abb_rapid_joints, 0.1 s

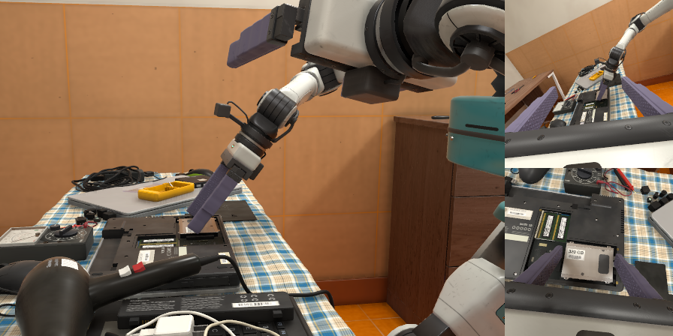R joints 67 47 -90 105 -146 63 73, 576 -212 47, 61 0 -80, -1 -100 0, 104. L joints 22 40 2 101 116 -77 112, 478 174 310, 22 -97 -12, -95 -19 -23, 128. Torso joints 204. Camera 607 681 293, -15 -97 -17, -99 16 0
T_ROB_R: MoveAbsJ [67.2,47.3,-90.1,105.3,-146.0,62.7,73.4], vmax, fine, tool0;
T_ROB_R: g_MoveTo 103.9;
T_ROB_L: MoveAbsJ [22.2,40.0,1.8,101.3,116.5,-77.1,111.9], vmax, fine, tool0;
T_ROB_L: g_MoveTo 128.0;
Set_torso [204.0];

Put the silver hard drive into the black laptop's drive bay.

T_ROB_R: MoveAbsJ [67.9,47.7,-89.7,106.1,-145.2,63.7,72.9], vmax, fine, tool0;
T_ROB_R: g_MoveTo 104.3;
